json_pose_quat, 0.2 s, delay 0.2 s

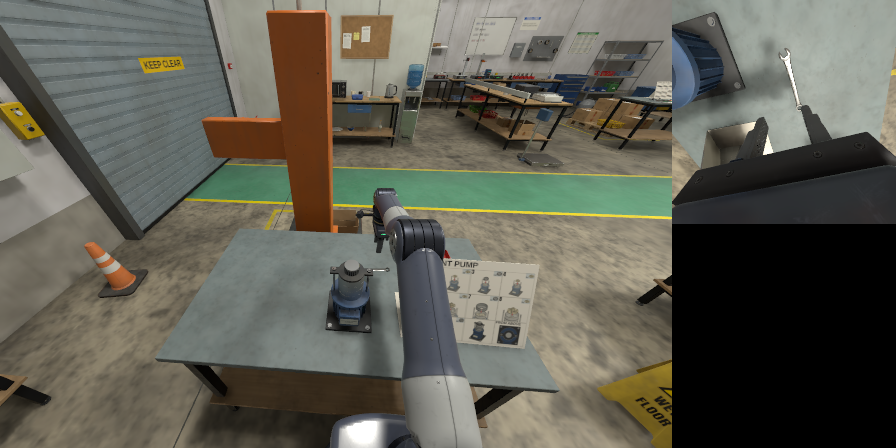R 711 40 949, 1 0 -100, 100 7 1, 50. Base. Camera 28 160 1580, 79 6 -61, 8 -100 0
{"arm": {"position": [0.711, 0.040, 0.949], "rotation": [0.003, 0.681, 0.732, 0.001], "gripper": 0.050}, "base": [0.000, 0.000, 0.000]}

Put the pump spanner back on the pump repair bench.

{"arm": {"position": [0.710, 0.040, 0.957], "rotation": [0.001, 0.682, 0.731, 0.001]}}
